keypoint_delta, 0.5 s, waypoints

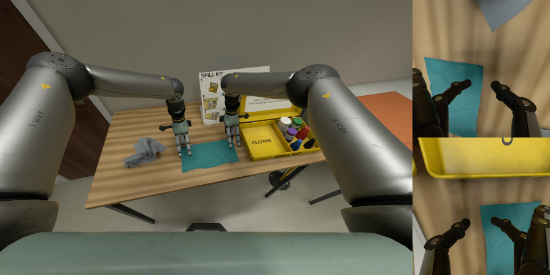R 126 600 486, 3 99 -14, 20 -14 -97, 37, tips 0 -30 145, 23 98 133, 0 26 146, -23 101 131. L -121 594 431, 3 99 -14, -20 14 97, 36, tips 0 27 145, 23 -103 129, 0 -26 146, -23 -102 129. Base. Head 0 52. Camera 641, 0 79 61, 100 0 0

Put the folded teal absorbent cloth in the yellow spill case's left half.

R506454481493494529491510537t500501500i500503497m500500500r500503497 L504455480493495537495510527t500500500i500500500m500500500 B501499500
